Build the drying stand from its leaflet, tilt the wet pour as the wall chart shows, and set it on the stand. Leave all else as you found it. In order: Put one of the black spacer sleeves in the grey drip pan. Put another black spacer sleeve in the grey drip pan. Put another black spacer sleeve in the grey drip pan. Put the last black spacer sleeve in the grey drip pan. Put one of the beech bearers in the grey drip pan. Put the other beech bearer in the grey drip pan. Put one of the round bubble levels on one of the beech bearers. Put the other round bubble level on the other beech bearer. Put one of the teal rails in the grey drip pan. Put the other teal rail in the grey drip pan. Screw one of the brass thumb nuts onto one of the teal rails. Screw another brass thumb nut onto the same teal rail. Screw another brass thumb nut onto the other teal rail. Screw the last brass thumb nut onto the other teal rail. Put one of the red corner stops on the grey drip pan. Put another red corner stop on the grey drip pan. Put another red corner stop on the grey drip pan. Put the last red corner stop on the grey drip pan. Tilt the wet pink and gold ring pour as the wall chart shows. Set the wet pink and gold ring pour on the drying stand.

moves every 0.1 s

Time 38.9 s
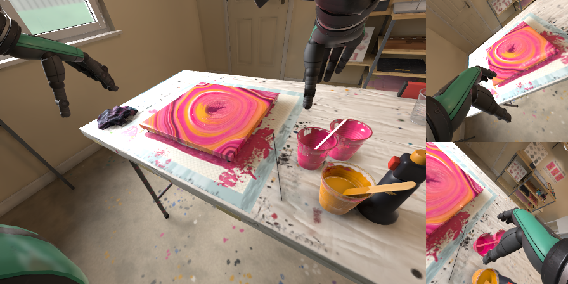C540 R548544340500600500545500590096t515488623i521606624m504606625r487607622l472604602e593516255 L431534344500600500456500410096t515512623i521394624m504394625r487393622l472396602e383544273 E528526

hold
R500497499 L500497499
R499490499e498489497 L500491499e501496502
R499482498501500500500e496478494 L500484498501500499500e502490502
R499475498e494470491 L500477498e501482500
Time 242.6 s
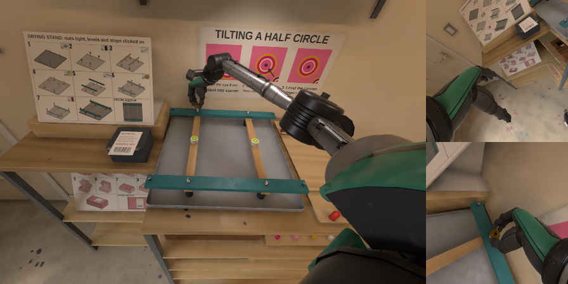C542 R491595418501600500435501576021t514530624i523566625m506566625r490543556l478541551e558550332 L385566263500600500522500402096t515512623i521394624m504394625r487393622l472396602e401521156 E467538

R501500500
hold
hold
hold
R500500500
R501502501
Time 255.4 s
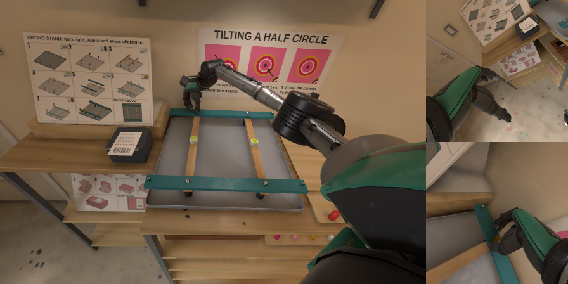C542 R485600417500600500435500576031t514523625i524569626m506568625r490540566l479539559e553551333 L384566263500600500522500402096t515512623i521394624m504394625r487393622l472396602e401521156 E467538

R505500479t505507499i500500499
R518500494t500502500
R525500511t499500500
R528500521
R527501523t499499500m499494499
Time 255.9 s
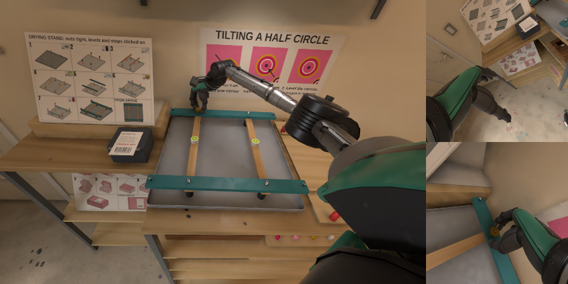C542 R495600418500600500435500576031t516526624i525574626m506570625r490540566l479539559e561551332 L385567263500600500522500402096t515512623i521394624m504394625r487393622l472396602e401521156 E467538

R508501520i499496500m500495499
R487500514i499494500m500499500
R476499502i500498500
R479499491
R480499484i500501500
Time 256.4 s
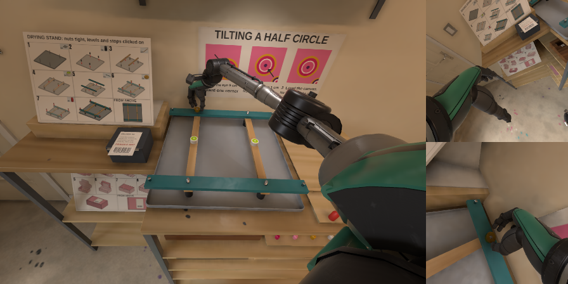C542 R490600421501600500435501576032t508521624i524567625m506568625r490540566l479539559e551550333 L385566263500600500522500402096t515512623i521394624m504394625r487393622l472396602e401521156 E467538

R479500480t507504500
R488500477t510508500
R504500479t507508499e531501496
R519500493t501502500
R525500510t498499500
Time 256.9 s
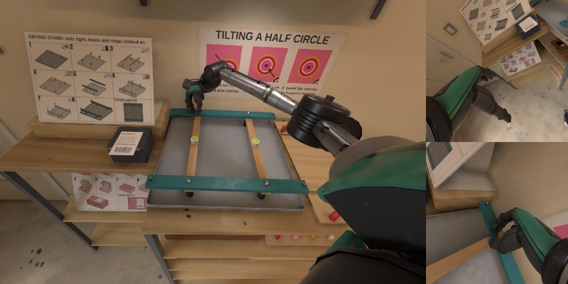C542 R490600413500600501435500576028t517527624i524568626m507571626r490540566l479539559e562551332 L385567263500600500522500402096t515512623i521394624m504394625r487393622l472396602e401521156 E467538

R528500521
R529500525
R509501521i499496499m499494498
R487500514i499494499m500498500
R476499502i499498500m501500500
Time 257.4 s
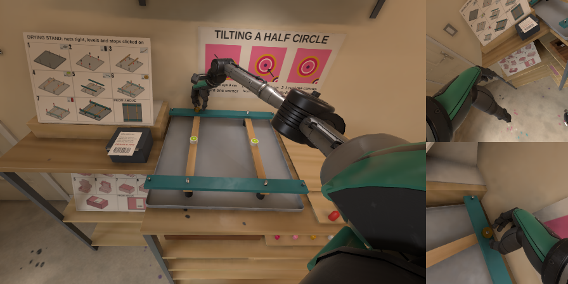C542 R493600423500600500435500576028t515525624i524568625m506568625r490540566l479539559e553550333 L384566263500600500522500402096t515512623i521394624m504394625r487393622l472396602e401521156 E467538

R479499491m500501500
R479500484i500501500
R478499482t506504500
R482499486t510508500
Rt507509499
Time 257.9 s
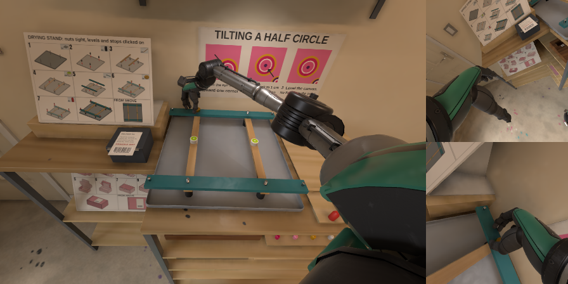C542 R485600417501600500435500576028t516525624i524568625m506568625r490540566l479539559e553551333 L385566263500600500522500402096t515512623i521394624m504394625r487393622l472396602e401521156 E467538

Rt501502500
hold
Rt498498500
hold
hold
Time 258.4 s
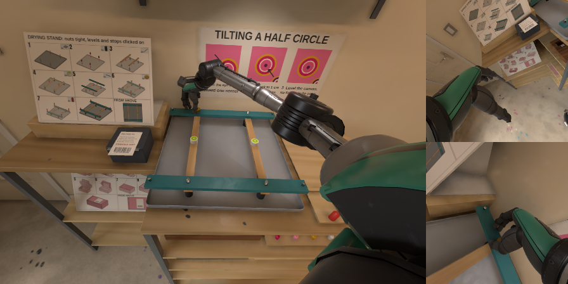C542 R485600417500600500435500576028t516525624i524569625m506568625r490540566l479539559e553551332 L385566263500600500522500402096t515512623i521394624m504394625r487393622l472396602e401521156 E467538

R501499500
hold
hold
R500500500
hold
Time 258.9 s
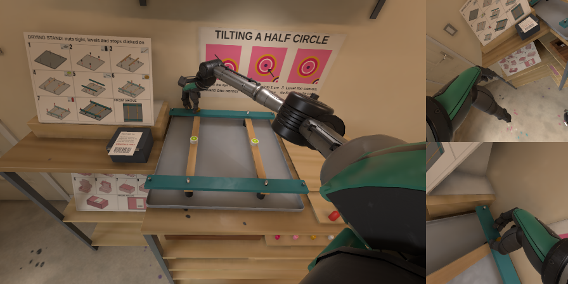C542 R485600417501600500435500576029t516525624i524569625m506568625r490540566l479539559e553551332 L385566263500600500522500402096t515512623i521394624m504394625r487393622l472396602e401521156 E467538

R503499495
R509499485
R516500487
R522500502e516497499
R525499517
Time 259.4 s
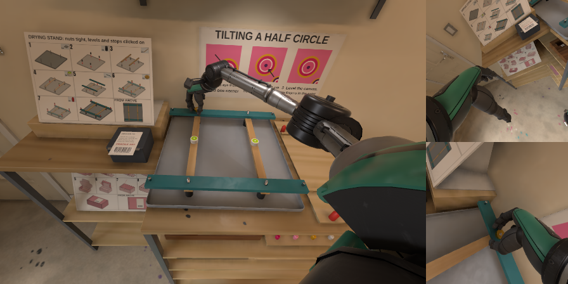C542 R491600414500600500435500576032t516525624i524569625m507575627r490540566l479539559e562552332 L385566263500600500522500402096t515512623i521394624m504394625r487393622l472396602e401521157 E467538

R531501525m499495499
R522501520m499491498
R504501511i498493499
R487499500m500499500
R482499491i500499500m500501500
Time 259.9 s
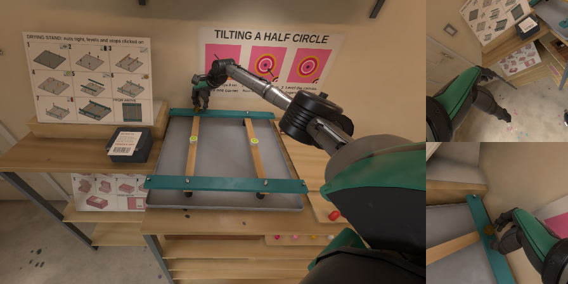C542 R494600420500600500435500576028t515525624i523568625m506567625r490540566l479539559e557550332 L385566263500600500522500402096t515512623i521394624m504394625r487393622l472396602e401521156 E467538

R487499489
R494501493
R500500499
hold
Rt500505500i500497500m500495500
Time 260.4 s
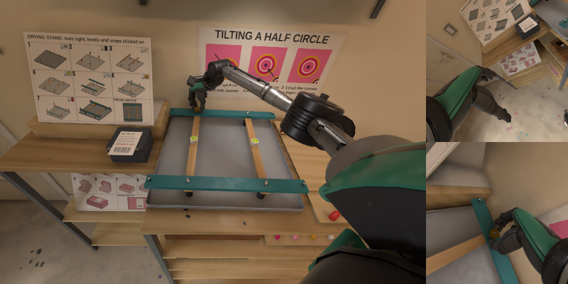C542 R492600418501600500435500576028t515525624i524568626m506568625r490540566l479539559e558551332 L385566263500600500522500402096t515512623i521394624m504394625r487393622l472396602e401521156 E467538

Rt500510500i500499500m500490500
Rt500508498i499495499m500498499r500500499
Rt502519493i498489496m500493495r500500497l500500498
Rt504532485i498482494m499486492
Rm499485493r500500497l501500497
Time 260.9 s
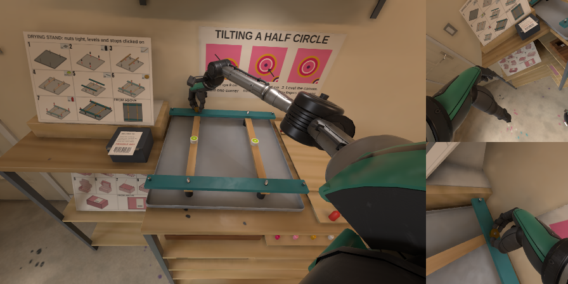C542 R492600418501600500435500576019t515532623i524566625m506565624r490540563l478539558e558551332 L385566263500600500522500402096t515512623i521394624m504394625r487393622l472396602e401521156 E467538

Rt503524491i498487496m500489496r500500497
Rt503527489i497485495m500487495r500500497l501501498
Rt504530486i497483494m500485494r500500497l500501498
Rr500500497l500500498
Rt503523491i498487496m500489496l500500498
Rt504527488i497485495m500487494r500501497l500501498
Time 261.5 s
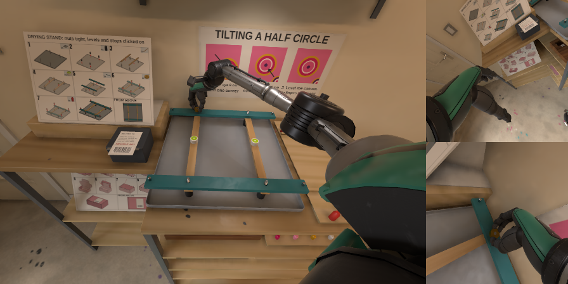C542 R492600418500600500435500576019t515531623i525566625m506565624r490540559l479540554e558551332 L385566263500600500522500402096t515512623i521394624m504394625r487393622l472396602e401521156 E467538

Rt504526489m500487495l500501498
R499498500t503522492i497488497m499490496l500501498
R498498500i498488496r499501499
Rt503524490i498487495m499489495
Rt504528488i498485495m500487495r500502499
Rt505532485i497484494m500486493
R499498500500501500500t505533484i497483494m500485493
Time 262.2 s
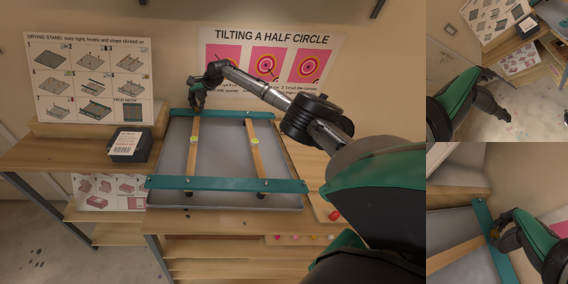C542 R492600418501600500435500576019t515531623i524565625m506565624r490543556l478542551e558551332 L385566263500600500522500402096t515512623i521394624m504394625r487393622l472396602e401521156 E467538

R499498500500509500500
R499498500501517500500
R500498500501521500500
R500498500500522500500
R500498501500521500500
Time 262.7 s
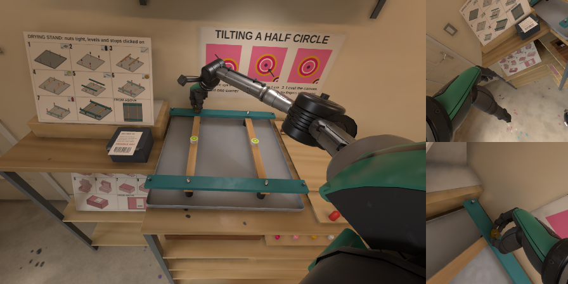C542 R492600418501600500455500589019t514531623i524565625m506565624r490543556l478542551e558551332 L385566263500600500522500402096t515512623i521394624m504394625r487393622l472396602e401521156 E467538

R500498501500520500500
R500498501500519500500
R500498500500517500500t509533484e492496501
R500498500501513500500
R500499500501509500500
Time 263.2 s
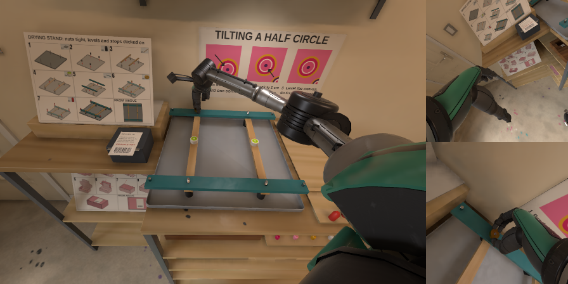C542 R491600418500600500486500599019t511531623i524565624m506565624r490543556l478542551e555550332 L385566263500600500522500402096t515512623i521394624m504394625r487393622l472396602e401521156 E467538

R500499500500507500500t512533484
R500498501499506499500
R500498501500506499500
R500498500500505500500
R500498500500503500500
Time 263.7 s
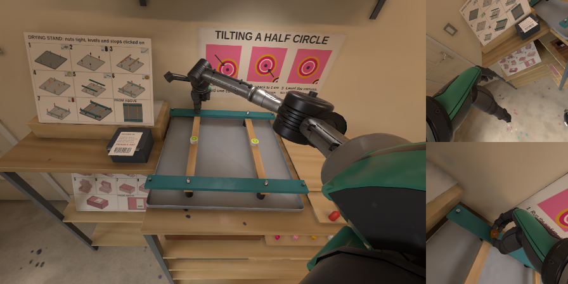C542 R491600418501600500497500600019t512531623i524565624m506565624r490543556l478542551e553550333 L385567263500600500522500402096t515512623i521394624m504394625r487393622l472396602e401521156 E467538

hold
R500498500500501500500t513534484i497483494
hold
Rt510526490i498487496m500489496
Rt503509498i499495499m500496499
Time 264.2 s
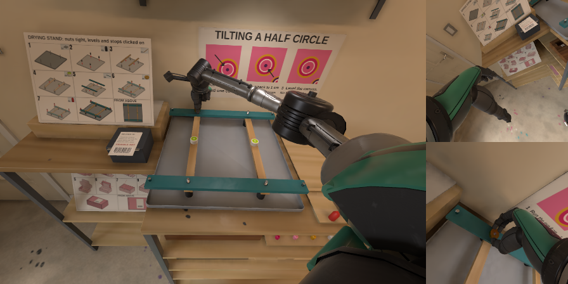C542 R491600418501600500499500600019t513531623i523565625m506564624r490543556l478542551e553550333 L385567263500600500522500402096t515512623i521394624m504394625r487393622l472396602e401521156 E467538

Rt499500500i500500499m500501500
Rt499499500i500501500m500501500
R500499500t500499500i500502500m500502500
Rt500499499i500502500m500502499
Ri500502500m500502500
Ri500501500m500501500
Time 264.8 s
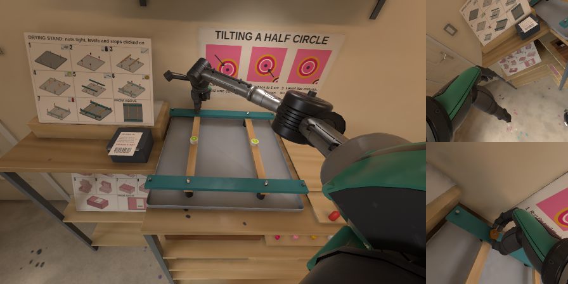C542 R491600418500600500500500600026t511527623i524568625m506568624r490543556l478542551e553550333 L385567263500600500522500402096t515512623i521394624m504394625r487393622l472396602e401521156 E467538

R500501500500497500500i500498500m500499500
R500501500500482500500i500498500
R501500499500467500500
R501499500500459500500
R501500500500459500500
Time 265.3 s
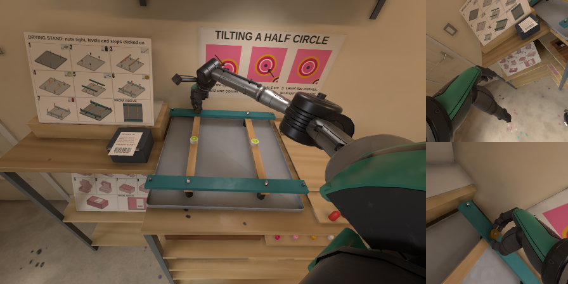C542 R491600418501600500461500592025t511527623i524567625m506567624r490543556l478542551e558551332 L385567263500600500522500402096t515512623i521394624m504394625r487393622l472396602e401521156 E467538

R500499500500474501500
R500499500500490501500
hold
Rt504499502i500499501m500500502r500497510l501498509
Rt504505502i500494501m500494502
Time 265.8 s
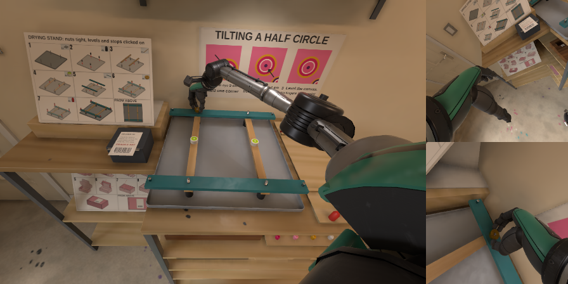C542 R491600418501600500441500581025t511527623i524567625m506567624r490543556l478541551e558551332 L385567263500600500522500402096t515512623i521394624m504394625r487393622l472396602e401521156 E467538

Rt503509501i500496500m500491500
Rt501501500i500498499m500498499
Rt502515495i498492497m500493496r500500499l500500499
Rt503529488i497484495m499486493r500500497l500500497
Rt505539481i497479492m499480490
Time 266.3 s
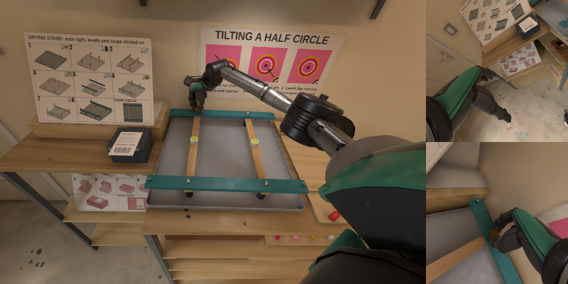C542 R491600418500600500441500581021t515529624i524565625m506565625r490540565l479539559e558551332 L385567263500600500522500402096t515512623i521394624m504394625r487393622l472396602e401521156 E467538

Rr500500497l501500497
Rt505537482i496479492r500500497
Rm500480491l501501498
Rt506536483r500500497l500500498
R500500501501501500500
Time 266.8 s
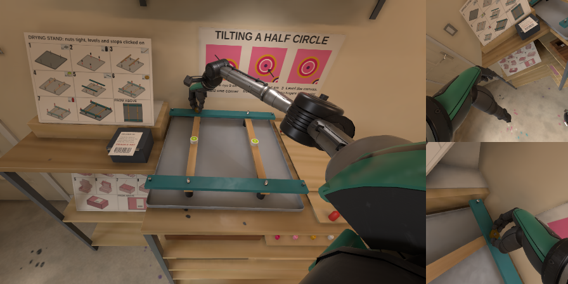C542 R491600418500600500441500581019t512531624i524564625m506565626r490540560l479540555e558551332 L385567263500600500522500402096t515512623i521394624m504394625r487393622l472396602e401521156 E467538

R500501501500509500500m499479490r500501497l500500498
R500501501500517500500e502497500
R500501500500521500500
R500501500501522500500t510536483r499501499l500501499
R500504499500521500500t509531484i497480492m498480490
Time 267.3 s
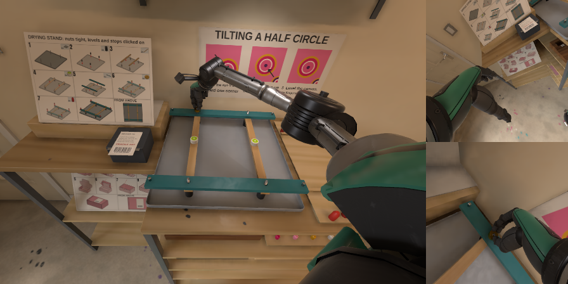C542 R491599418500600501465499594009t509537622i523559624m507563625r490541557l479540552e558550333 L385566263500600500522500402096t515512623i521394624m504394625r487393622l472396602e401521156 E467538

R501504499500520500500
R501504499499519499500t511530485i498483493m500481491r500502499l500501499
R502504499499518499500t511529486m503484492
R501504499499515500500t511528487i498485494m503485493
R500504499499513500500t510525489i496487495m501485493
